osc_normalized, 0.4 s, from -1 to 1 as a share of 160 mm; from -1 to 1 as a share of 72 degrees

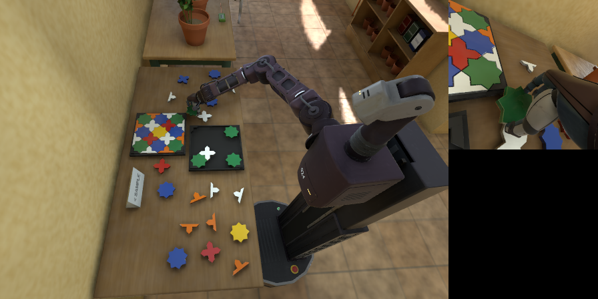R 442 -558 64, 0 0 -100, 61 -79 0, 38, tips 13 5 105, 13 73 105, 5 38 53, -9 36 47, -18 35 43. Base. Camera 455 254 979, -12 -52 -85, -99 14 6

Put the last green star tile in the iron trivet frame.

[-0.050, 0.293, -0.040, -0.003, 0.001, 0.383, 0.42, -0.005, -0.026, 0.006, -0.003, 0.025, 0.006, 0.000, 0.000, 0.000, 0.000, 0.000, 0.000, 0.000, 0.000, 0.000, 0.000, 0.000, 0.000]
